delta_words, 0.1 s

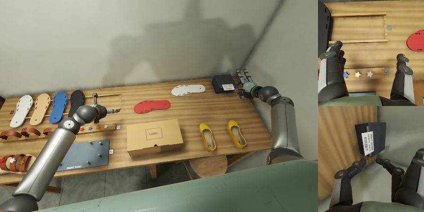R 484 699 604, -6 66 75, -6 -75 66, 22, tips 0 -21 145, 23 102 130, 0 19 147, -23 100 131. L -313 729 457, -5 81 58, 100 4 2, 126, tips 0 76 145, 23 -74 147, 0 -74 147, -23 -74 146. Base. Head -10 56. Camera 1630, 0 83 56, 100 0 0

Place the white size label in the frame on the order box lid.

R down 3 open 1t500500500i500501499m500500500r500503497 L right 0t500500500i500500500m500500500r500500500 B500500500
